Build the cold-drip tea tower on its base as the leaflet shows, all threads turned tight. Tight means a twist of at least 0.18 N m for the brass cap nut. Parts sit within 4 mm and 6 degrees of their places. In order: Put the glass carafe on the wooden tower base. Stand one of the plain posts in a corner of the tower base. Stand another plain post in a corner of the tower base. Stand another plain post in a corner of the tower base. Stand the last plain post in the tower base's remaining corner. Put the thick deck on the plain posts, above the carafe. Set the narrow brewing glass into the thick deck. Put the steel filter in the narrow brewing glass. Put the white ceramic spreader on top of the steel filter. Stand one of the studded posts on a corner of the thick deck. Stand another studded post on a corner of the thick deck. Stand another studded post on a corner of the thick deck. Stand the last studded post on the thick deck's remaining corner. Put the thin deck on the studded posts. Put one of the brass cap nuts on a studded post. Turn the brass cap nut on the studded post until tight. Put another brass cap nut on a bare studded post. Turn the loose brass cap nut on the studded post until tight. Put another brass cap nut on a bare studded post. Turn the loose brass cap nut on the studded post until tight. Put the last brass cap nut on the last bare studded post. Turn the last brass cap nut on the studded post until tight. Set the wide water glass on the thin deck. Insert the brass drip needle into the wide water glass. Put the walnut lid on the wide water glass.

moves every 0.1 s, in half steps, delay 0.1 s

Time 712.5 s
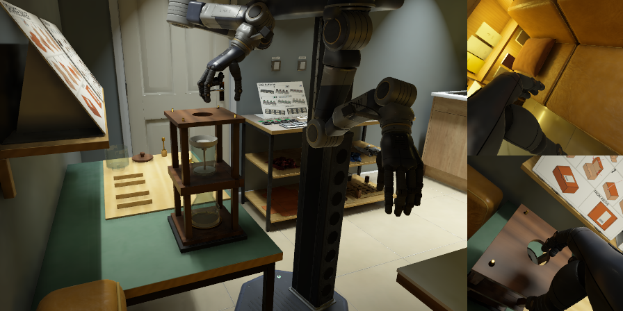C519 R493535476498600500407498463073t515502624i524590626m506591626r490541565l478539559e459475535 L584579408500600500521500598096t515512623i521394624m504394625r487393622l472396602e573566496

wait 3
R500500504
hold
hold
R502500502
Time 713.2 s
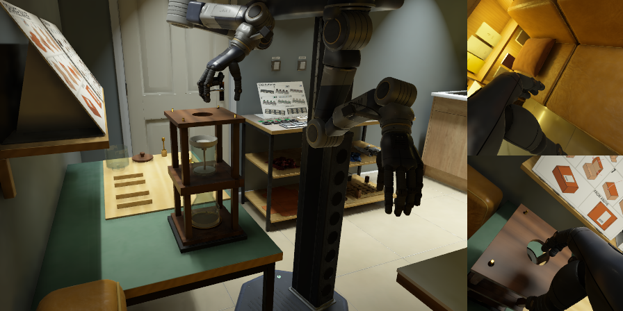C519 R493535476498600500407498463073t515502624i524590626m506591626r490540566l478539559e459475535 L584579408500600500521500598096t515512623i521394624m504394625r487393622l472396602e573566496

hold
R499500506t500505500i500497500m500496500
R496498524500506500500t500513500i500489500m500488500e497480514
R488496545500516500500m500488500e496466524
R480496570500524500500t500511500i500489500m500488500e487474537
R476498590500530498500t500504500i500499500m500497499e480488548
